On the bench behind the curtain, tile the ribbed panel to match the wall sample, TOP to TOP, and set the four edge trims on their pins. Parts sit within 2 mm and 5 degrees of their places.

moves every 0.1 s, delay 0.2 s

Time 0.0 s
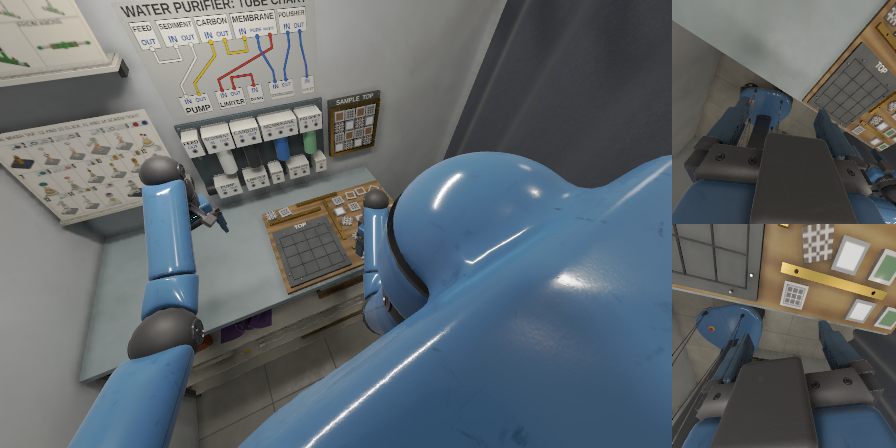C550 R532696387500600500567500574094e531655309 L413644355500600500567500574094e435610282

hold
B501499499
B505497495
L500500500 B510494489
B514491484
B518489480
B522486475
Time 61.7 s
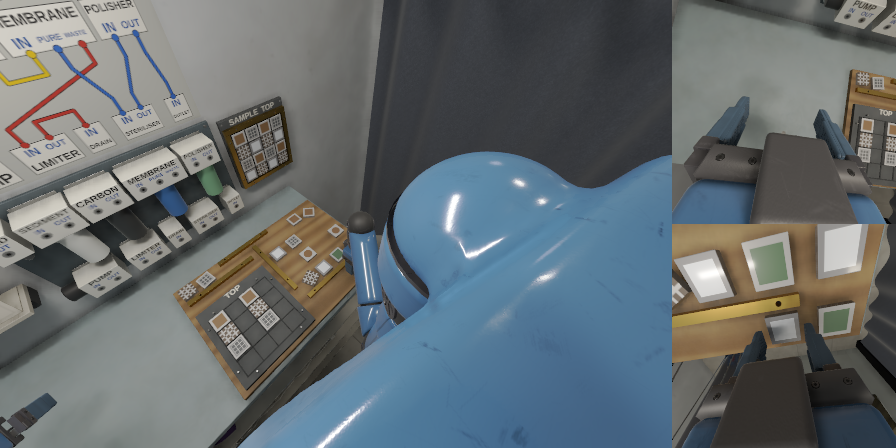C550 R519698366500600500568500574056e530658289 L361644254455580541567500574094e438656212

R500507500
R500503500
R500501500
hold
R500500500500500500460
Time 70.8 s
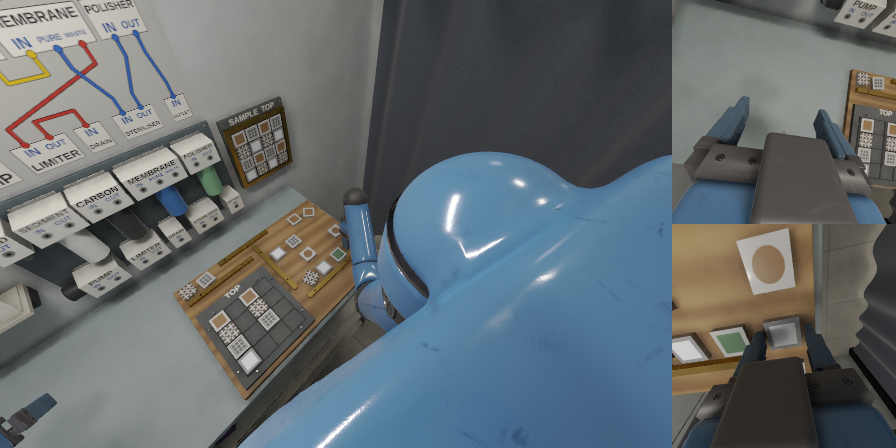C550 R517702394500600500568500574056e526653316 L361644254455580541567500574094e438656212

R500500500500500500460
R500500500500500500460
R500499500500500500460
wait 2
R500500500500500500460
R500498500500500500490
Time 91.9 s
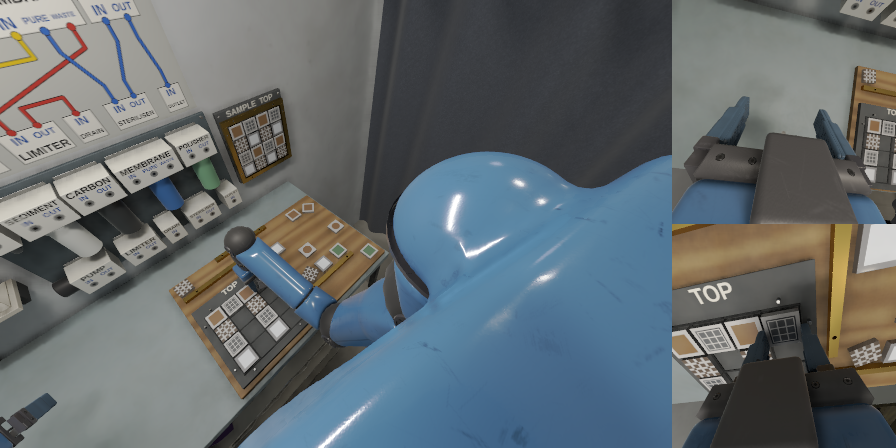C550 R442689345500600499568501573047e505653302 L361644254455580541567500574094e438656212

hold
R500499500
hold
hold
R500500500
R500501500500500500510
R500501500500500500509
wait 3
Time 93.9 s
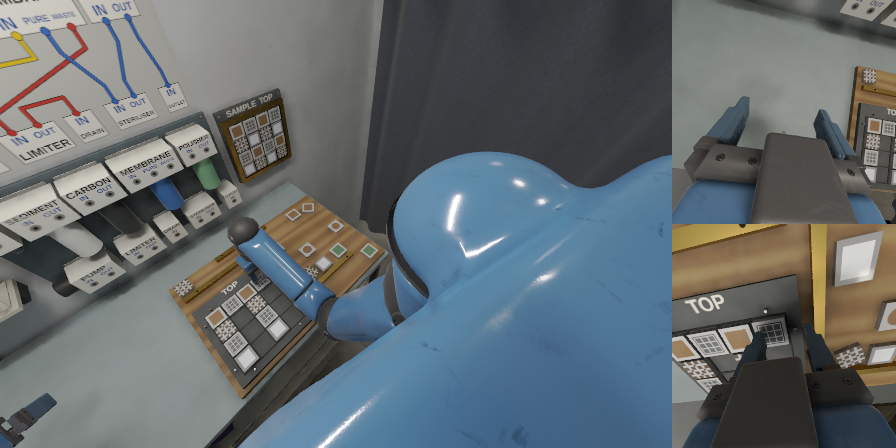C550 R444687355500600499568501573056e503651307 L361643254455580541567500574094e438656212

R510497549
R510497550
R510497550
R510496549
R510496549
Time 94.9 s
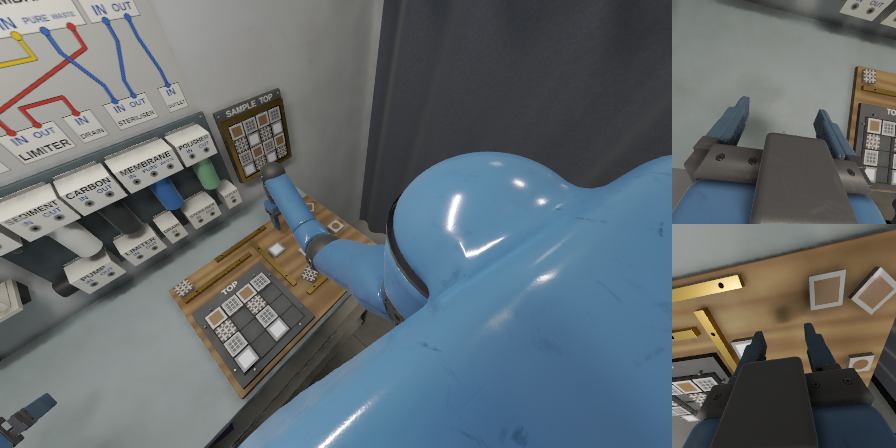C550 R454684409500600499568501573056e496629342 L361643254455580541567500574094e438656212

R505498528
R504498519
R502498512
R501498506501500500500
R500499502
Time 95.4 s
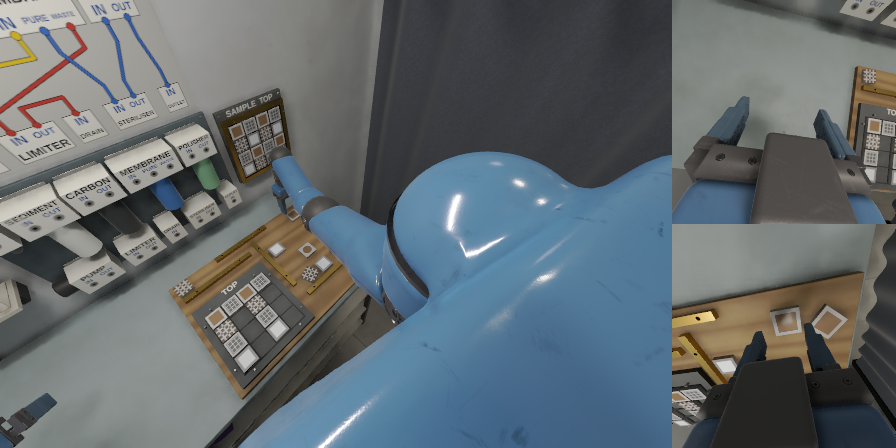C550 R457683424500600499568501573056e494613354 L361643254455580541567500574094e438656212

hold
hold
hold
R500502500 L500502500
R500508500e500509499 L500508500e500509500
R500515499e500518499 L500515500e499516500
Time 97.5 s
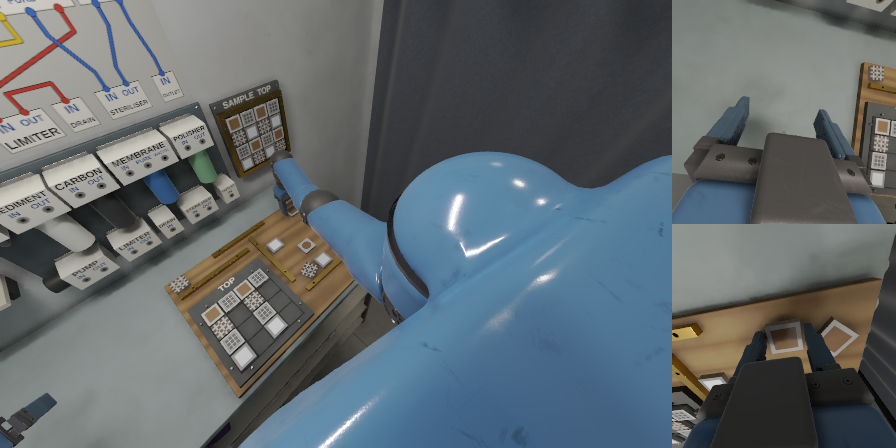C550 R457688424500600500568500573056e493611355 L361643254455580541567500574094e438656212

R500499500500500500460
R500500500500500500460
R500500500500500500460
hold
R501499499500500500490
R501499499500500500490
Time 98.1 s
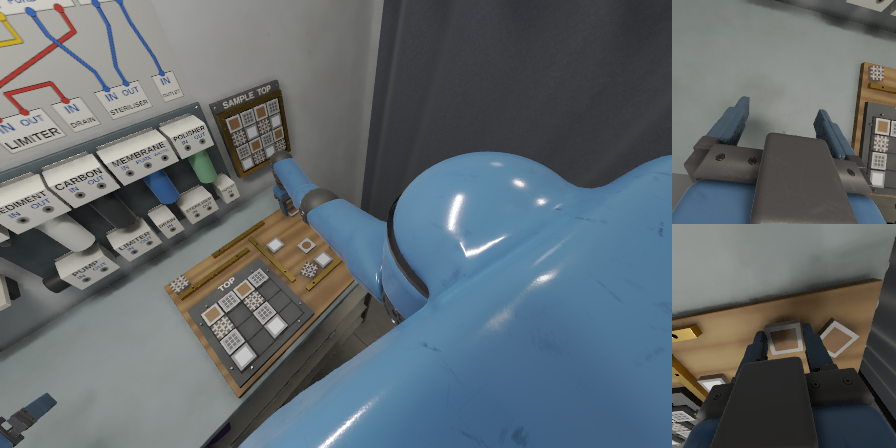C550 R457688424500600500568500573047e493611355 L361643254455580541567500574094e438656212

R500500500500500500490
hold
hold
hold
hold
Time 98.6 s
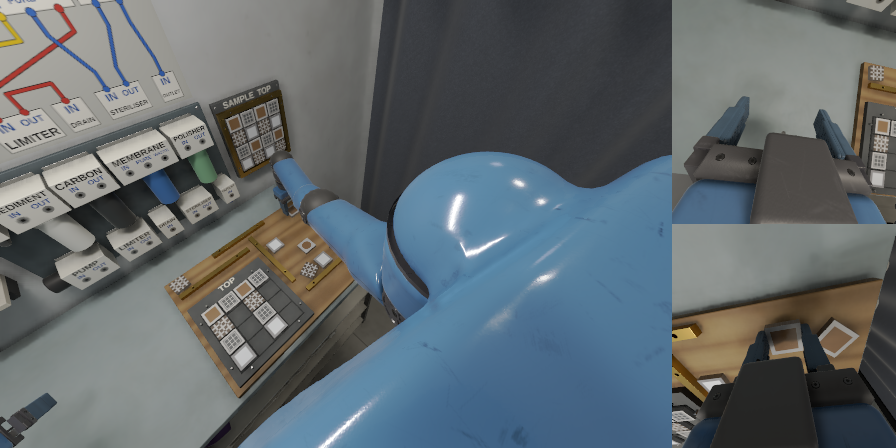C550 R457688424500600500568500573047e493611355 L361643254455580541567500574094e438656212

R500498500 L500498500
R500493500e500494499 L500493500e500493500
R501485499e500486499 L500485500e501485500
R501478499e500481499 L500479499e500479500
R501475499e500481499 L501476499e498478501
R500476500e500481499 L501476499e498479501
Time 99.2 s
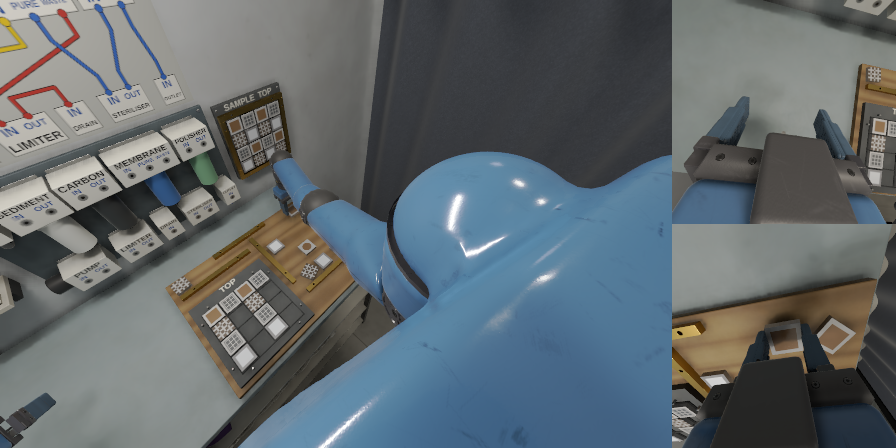C550 R457687424500600500568500573047e493612355 L361643254455580541567500574094e438656212

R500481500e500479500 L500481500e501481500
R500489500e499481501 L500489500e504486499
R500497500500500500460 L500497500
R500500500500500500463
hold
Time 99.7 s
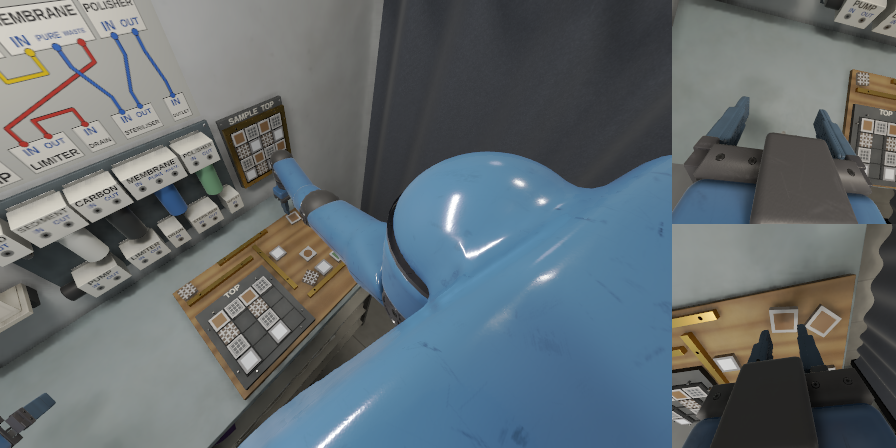C550 R457688424500600500568500573037e493611355 L361644254455580541567500574094e438656212

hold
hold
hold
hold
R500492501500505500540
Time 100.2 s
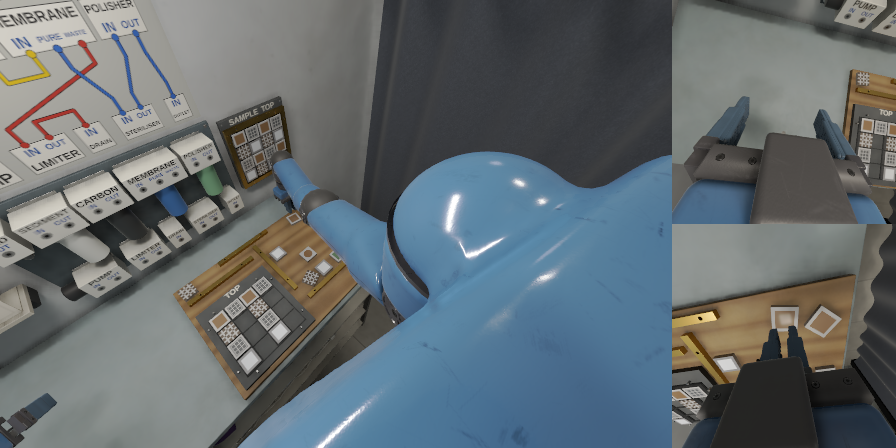C550 R457688424500600500568500573000e493611355 L361644254455580541567500574094e438656212

R499485503500510500540
R498482504500511500540
R498481504500510500540
R499486502500507500540
R500493501500503500533
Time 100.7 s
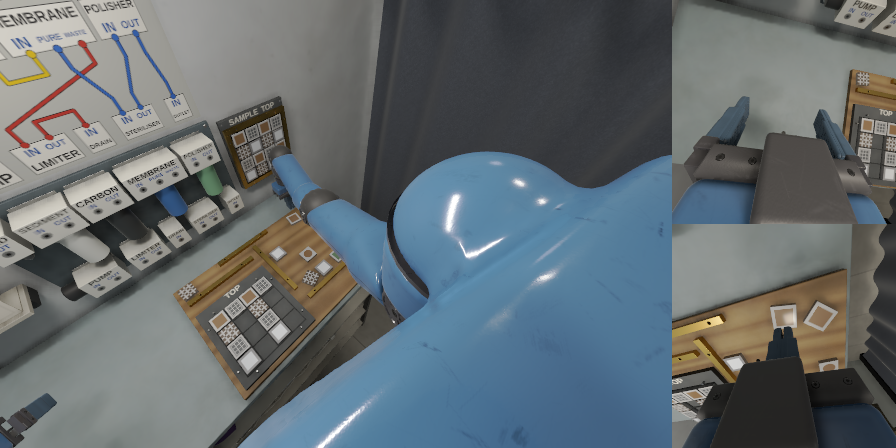C550 R456680426500600500578500562023e493610356 L361644254455580541567500574094e438656212

hold
hold
hold
R500501500e500505500 L500502500e498504501
R500507500e500511500 L500508500e498510501
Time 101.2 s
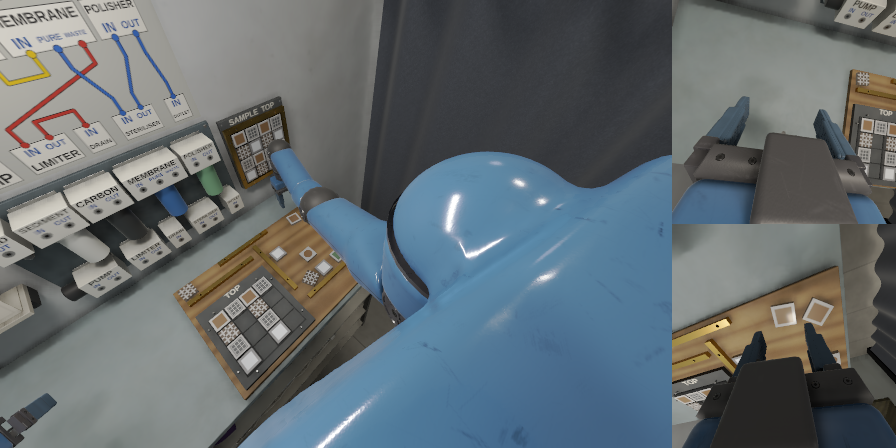C550 R456679426500600500580500560056e493610356 L361644254455580541567500574094e438656212

R500516500e500517500 L500515500e499517500
R500523500e500519500 L500522500e502520499
R500526500e500518501 L500526500e505522498
R500523500e500518501 L500523500e503521499
R500519500e500520500 L500520500e500520500
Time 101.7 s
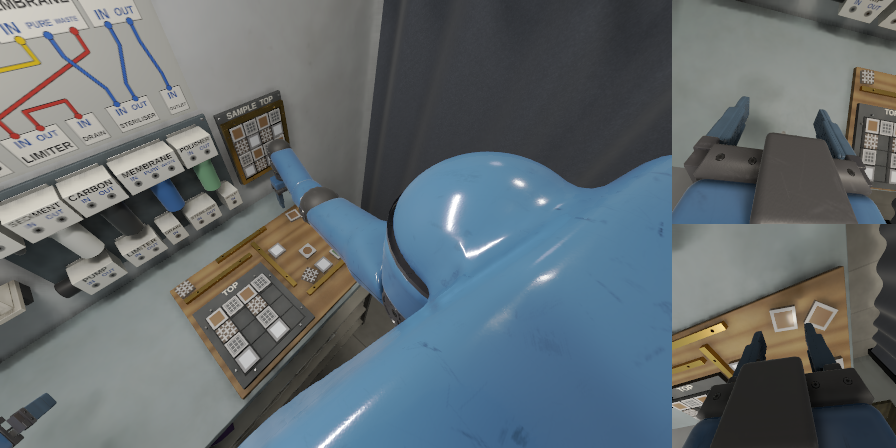C550 R456680426500600500580500560056e493610356 L361645254455580541567500574094e439656212

R500518500e500520500 L500518500e499520500
R500515500e500521499 L500514500e496519501
R500507500e501517499 L500507500e494513502
hold
hold
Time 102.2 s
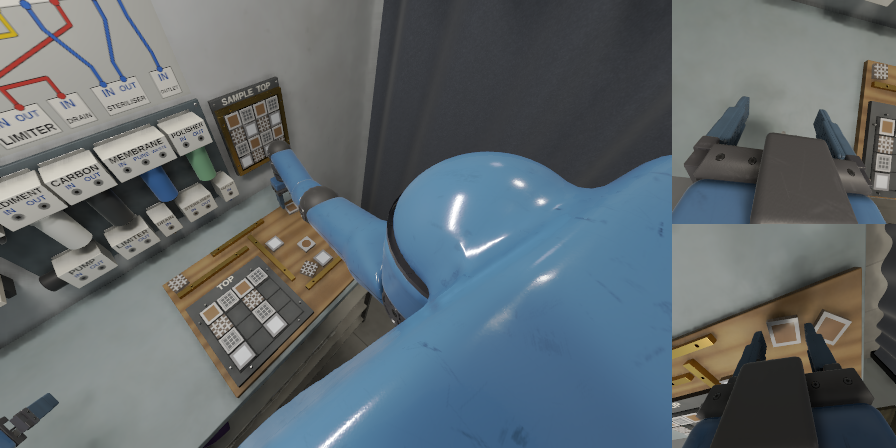C550 R456679426500600500580500560056e493611356 L361643254455580541567500574094e437656212

hold
hold
R500506500
R500512499
R500511499
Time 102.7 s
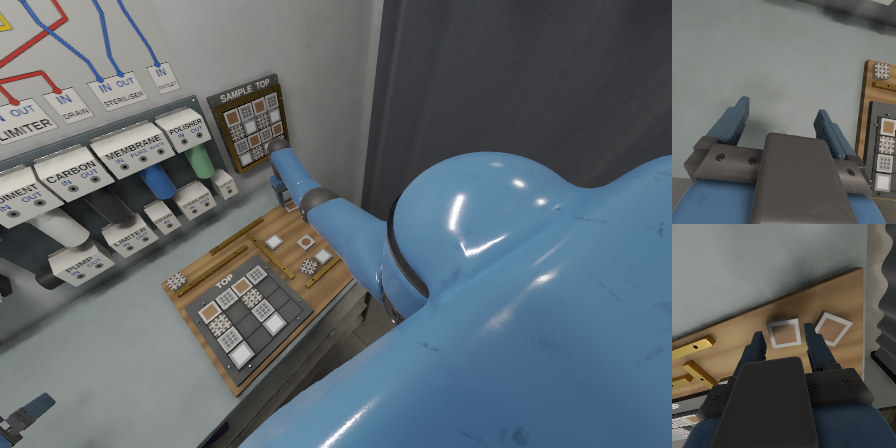C550 R456678426500600500580500560056e493610356 L361643254455580541567500574094e437656212

R500507500
R500503500
hold
hold
R500499500500500500460
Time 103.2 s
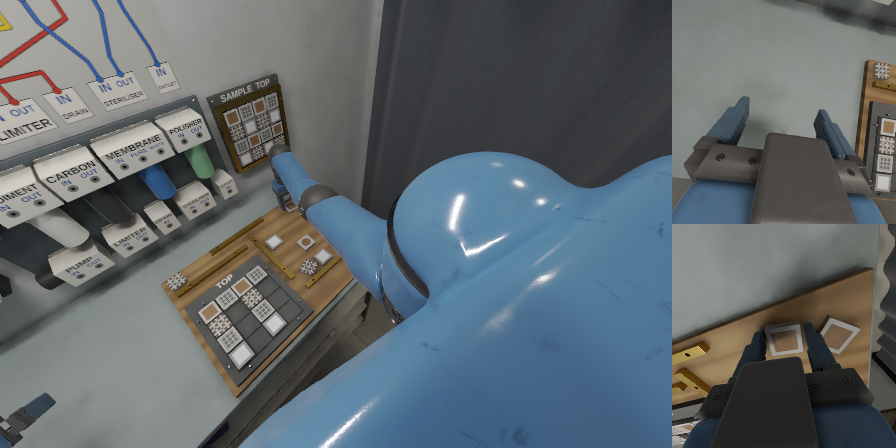C550 R456683426500600500580500560056e493609356 L361643254455580541567500574094e437656212

R500500500500500500460
R500500500500500500460
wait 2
R500499500500500500460
R500499500500500500490
R500500500500500500490
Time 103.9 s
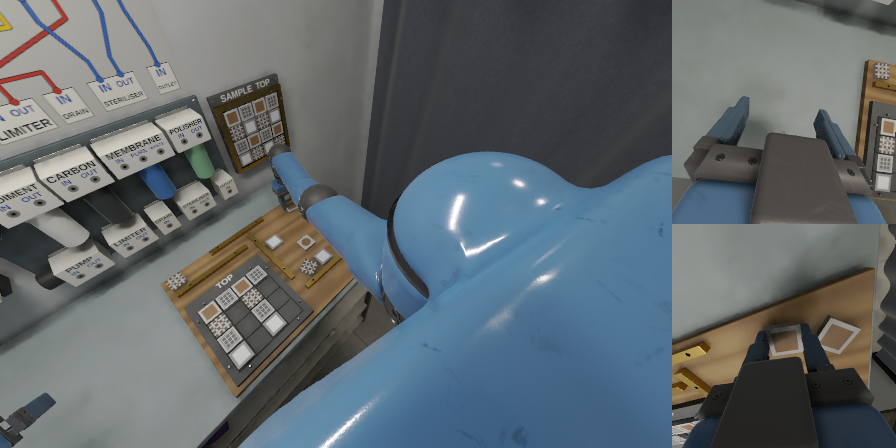C550 R456683426500600500580500560047e492608356 L361643254455580541567500574094e437656212

R500500499500500500490
hold
hold
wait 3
R500497500 L500498499
R500491500e500490501 L500492499e500492500
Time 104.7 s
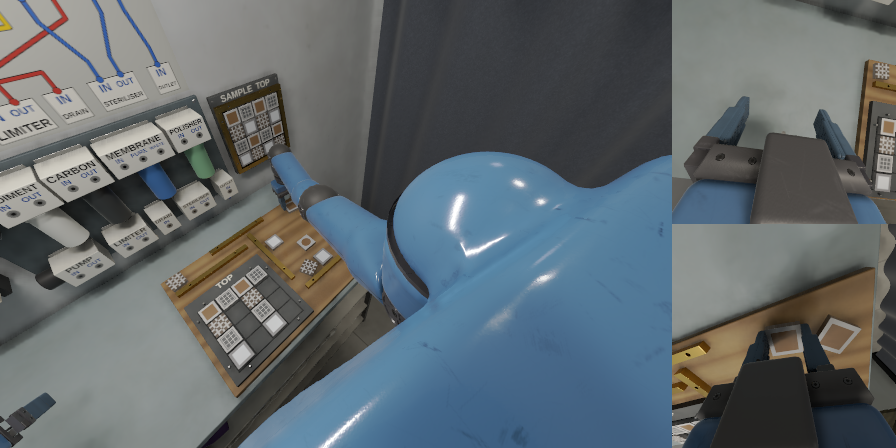C550 R456683426500600500580500560047e492609356 L361643254455580541567500574094e437656212

R501483500e500481501 L500483500e501483500
R501476500e500479500 L500476500e500478500
R501474499e501482499 L501474499e497478501
R500475500e500482499 L501475499e497479501
R500478500e500480500 L500478500e499480501
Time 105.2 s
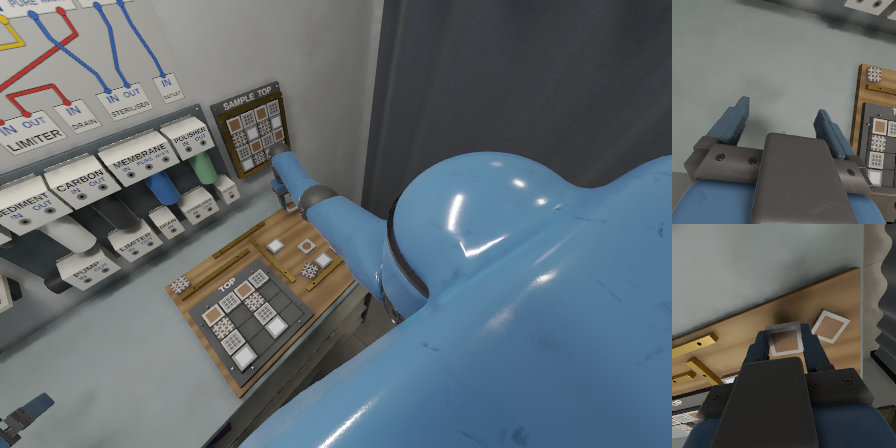C550 R456681426500600500580500560047e493609356 L361642254455580541567500574094e436655213

R500480500e500480500 L500480500e500480500
R500484500e499478501 L500484500e504481499
R500491499e499481502 L500492500e506486498
hold
hold
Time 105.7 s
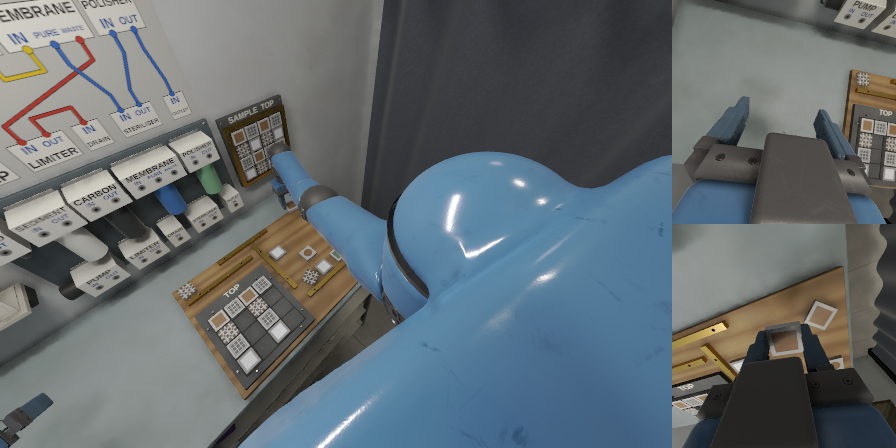C550 R456683426500600500580500560047e493608356 L361643254455580541567500574094e437656212

hold
L500499500
hold
R500500495500503500500
R499500489500507500500
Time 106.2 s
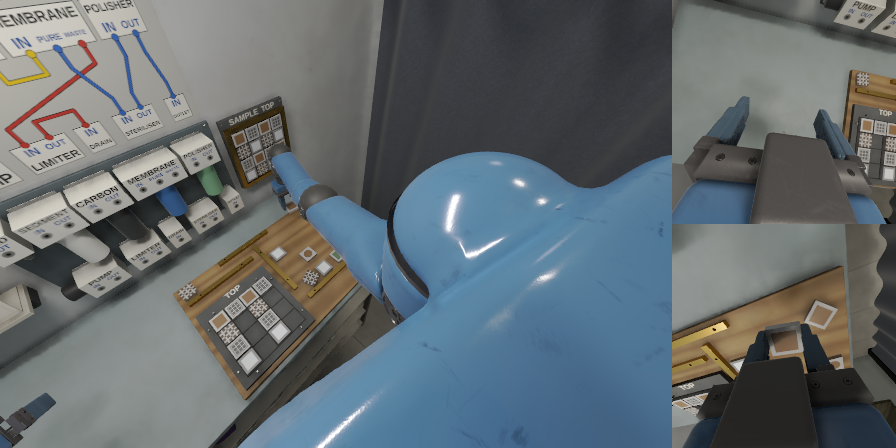C550 R456683426500600500580500560047e493609356 L361643254455580541567500574094e438656212

R498502479500510500500
R496503470500514500500
R496505460500516500500
R495505452500516500500
R494506448499517500500
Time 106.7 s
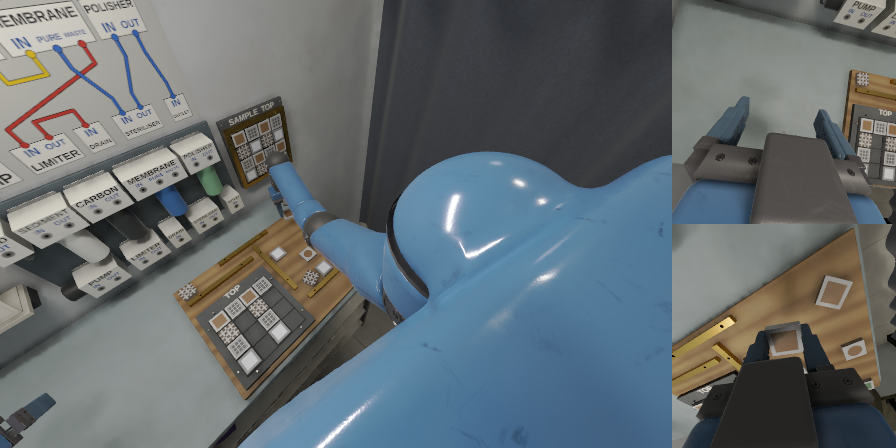C550 R454685410500600500592500539047e495627343 L361643254455580541567500574094e438656212

R494506448499517500500
R494507449499516500500
R494507449499516500500
R494506449499517500500
R494506449499517500500
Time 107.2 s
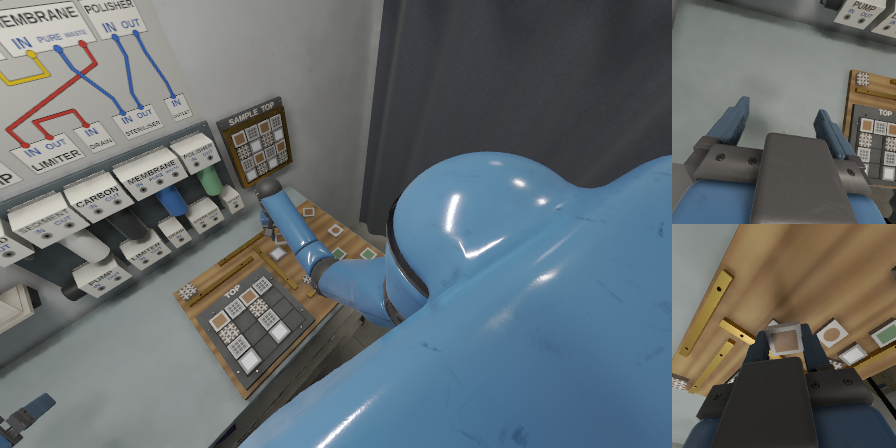C550 R451688384499600500599500511047e500644322 L361643254455580541567500574094e437656212

R494507449500516500500
R494507449500516499500
R494506449499517500500
R494506449499517500500
R494506449499516500500
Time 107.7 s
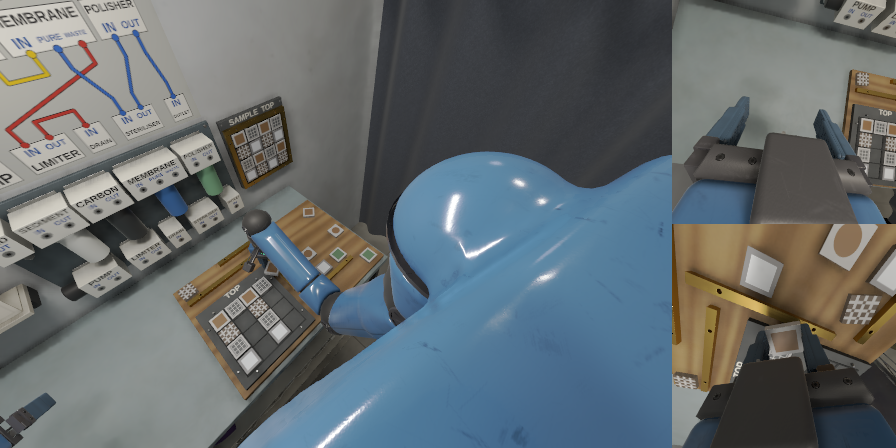C550 R448691356500600500598500479047e507653305 L361643254455580541567500574094e437656212

R494506450499516500500
R494504450500516500500
R494501449500516500500
R494500453499516501500
R495501459499515501500
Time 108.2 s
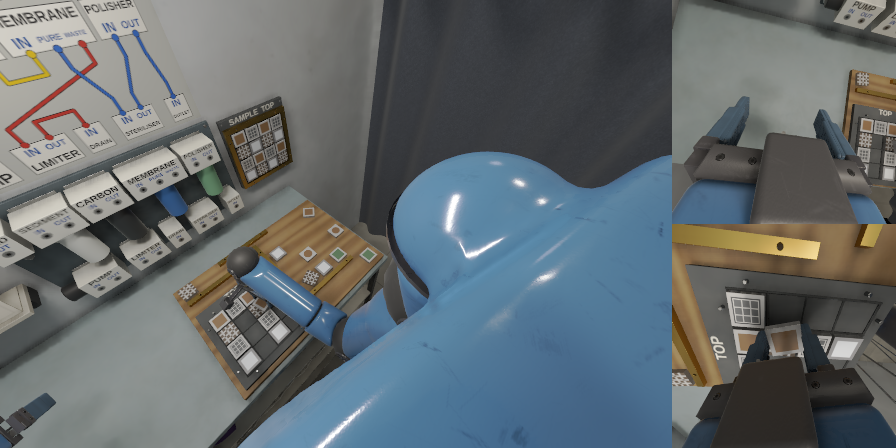C550 R445694327500600501586500450047e514656293 L361643254455580541567500574094e437656212

R496503468499513500500
R497504478499510500500
R498506486500505500500
R499506492500502500500
R499504497
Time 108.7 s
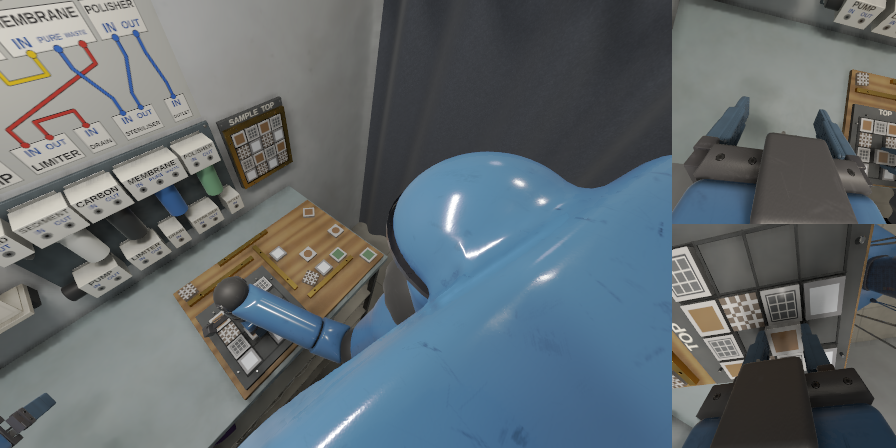C550 R443696311500600500574500432047e517657289 L361643254455580541567500574094e438656212

hold
R500499500
hold
hold
R500502500
R499504500
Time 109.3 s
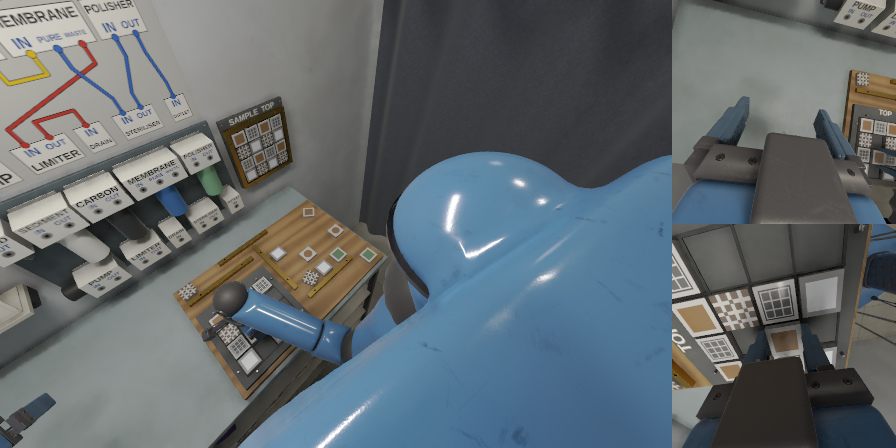C550 R443697311500600500573500432047e518657288 L361643254455580541567500574094e437656212

R500504500
R500502500500500500510
R500501500500500500509
hold
hold
